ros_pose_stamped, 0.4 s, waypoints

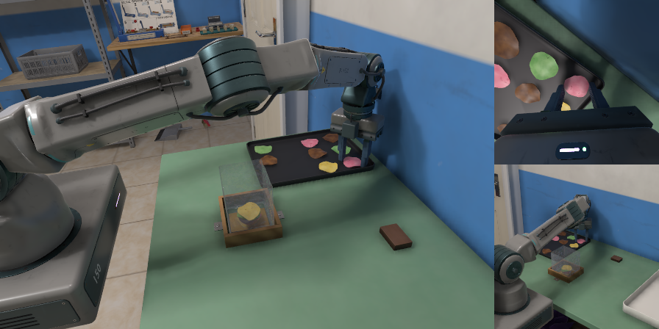R 738 173 20, 0 -1 -100, 64 -77 1, 47. Base. Camera 389 -451 451, 11 84 -53, 98 -18 -9
pose: {position: {x: 0.7381, y: 0.1728, z: 0.0203}, orientation: {x: 0.941, y: 0.340, z: 0.001, w: 0.004}}
gripper: {position: 0.0474}
base: {forward: 0.0000, left: 0.0000, turn_left: 0.000}

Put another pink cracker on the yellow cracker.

pose: {position: {x: 0.7317, y: 0.1702, z: 0.0635}, orientation: {x: 0.943, y: 0.334, z: 0.001, w: 0.004}}
gripper: {position: 0.0469}
base: {forward: 0.0000, left: -0.0001, turn_left: 0.000}
